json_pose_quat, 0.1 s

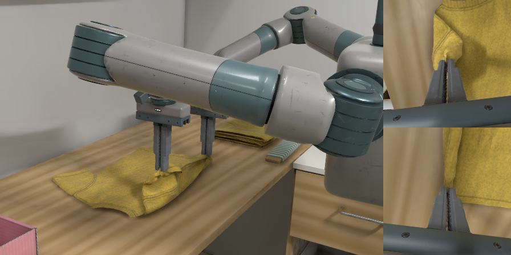R 572 -262 845, 0 0 -100, 99 10 0, 4. L 549 33 899, 0 0 -100, 100 4 0, 4. Base. Camera -93 1068 1372, 46 -84 -29, -87 -49 4
{"right": {"position": [0.572, -0.262, 0.845], "rotation": [0.000, 0.671, 0.742, 0.000], "gripper": 0.004}, "left": {"position": [0.549, 0.033, 0.899], "rotation": [0.000, 0.693, 0.721, 0.000], "gripper": 0.004}, "base": [0.000, 0.000, 0.000]}

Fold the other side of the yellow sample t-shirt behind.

{"right": {"position": [0.579, -0.261, 0.842], "rotation": [0.001, 0.671, 0.742, 0.001], "gripper": 0.005}, "left": {"position": [0.571, 0.037, 0.890], "rotation": [0.002, 0.733, 0.680, 0.003], "gripper": 0.006}}
